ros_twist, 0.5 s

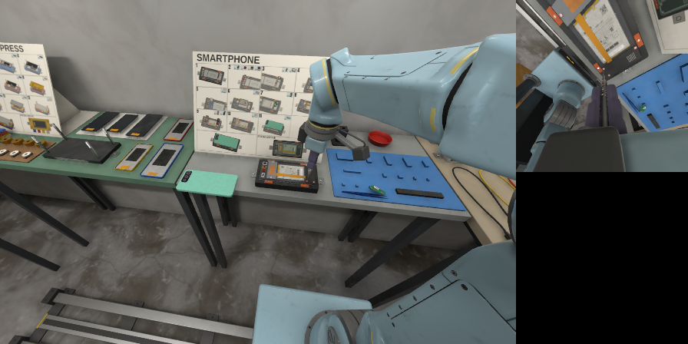R 381 113 102, 0 0 -100, 91 -41 0, 7. Base. Head 8 46. Camera 20 196 427, 69 10 -72, 14 -99 0

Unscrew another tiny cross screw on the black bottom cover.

twist: {linear: {x: 0.005, y: 0.006, z: 0.000}, angular: {x: -0.02, y: -0.01, z: -1.82}}
gripper: {position: 0.000}
cmd_vel: {linear: {x: 0.000, y: 0.000}, angular: {z: 0.000}}
head: {pan: 0.00, tilt: 0.00}
